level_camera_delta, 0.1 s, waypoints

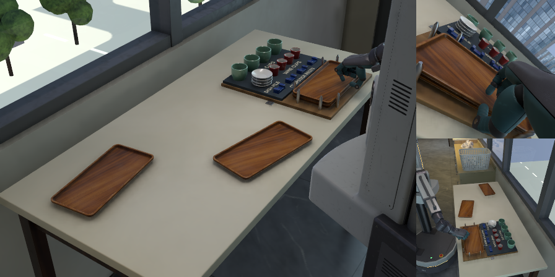R 455 892 1655, -16 98 13, -74 -21 64, 4, tips 17 29 104, 18 63 104, 7 34 79, -8 30 71, -17 30 63. Base. Camera 1755, -1 56 83, 100 2 0

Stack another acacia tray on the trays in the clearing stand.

R393467481500500500502t501501500i499502500m499503506r500502506l500502506 B500500500
